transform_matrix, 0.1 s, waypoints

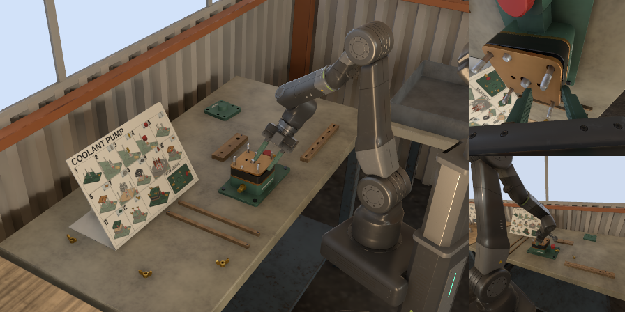R 442 122 108, 13 59 -80, -88 -29 -36, 45. Base. Camera -678 1226 1169, 63 -55 -55, -65 -76 1
matrix: 0.449 -0.884 0.132 0.442 -0.752 -0.294 0.590 0.122 -0.483 -0.364 -0.796 0.108; gripper: 0.045
base: 0.000 0.000 0.000

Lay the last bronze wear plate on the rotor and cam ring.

matrix: 0.445 -0.885 0.138 0.442 -0.754 -0.287 0.591 0.122 -0.483 -0.368 -0.794 0.138; gripper: 0.052
